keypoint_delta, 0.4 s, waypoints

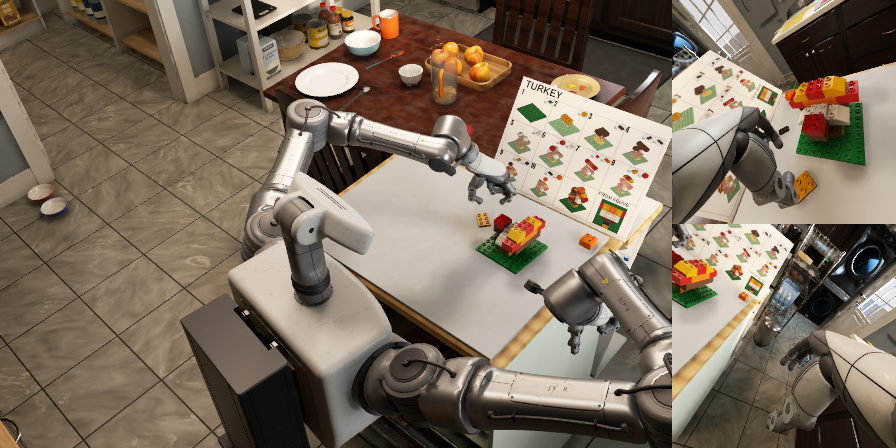R 373 1135 866, 0 100 0, 80 0 60, 74, tips 11 6 134, 25 96 135, 7 96 135, -11 43 71. L 264 1200 1355, -1 100 0, -99 -1 14, 24, tips 15 -23 122, 17 -80 124, 6 -47 80, -11 -43 71. Base. Camera 1291, -8 67 74, 99 11 0

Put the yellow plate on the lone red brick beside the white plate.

R500500500496500497503500503t500500500i500500500m500499500r500500500 L485540515498501495508500510t500502500i500502500m500500501r500500501 B500499500
